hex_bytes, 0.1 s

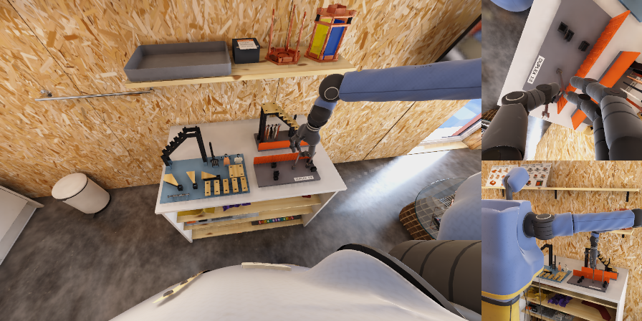R 301 659 574, -1 99 11, -55 -10 83, 14, tips 0 -15 175, 15 24 178, -15 18 176. Head -9 52. Camera 839, 0 79 62, 100 0 0

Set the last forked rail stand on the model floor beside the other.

7FB807819800800800FFF800800800800800800800800800800800
